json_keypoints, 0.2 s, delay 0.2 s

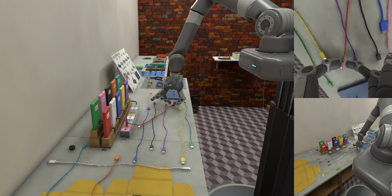R 422 -352 818, 6 -4 -100, 85 -53 7, 12, tips 0 -19 158, 30 124 158, 0 17 160, -30 119 162. Base. Camera 583 951 1338, 0 -94 -34, -100 1 -1
{"arm": {"points": [415.7, -347.3, 937.6, 408.7, -343.4, 816.7, 436.1, -360.4, 818.9], "thumb": [0.0, -18.7, 157.6], "index": [30.3, 123.7, 158.0], "middle": [0.0, 16.9, 160.0], "ring": [-30.3, 119.1, 161.9]}, "base": [0.0, 0.0, 0.000]}

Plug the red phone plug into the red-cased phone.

{"arm": {"points": [410.9, -355.9, 971.1, 403.8, -351.8, 850.3, 431.5, -369.3, 852.5], "thumb": [0.0, -18.9, 158.3], "index": [30.3, 124.9, 157.1], "middle": [0.0, 17.0, 160.0], "ring": [-30.3, 121.4, 159.5]}, "base": [-0.1, 0.0, 0.000]}
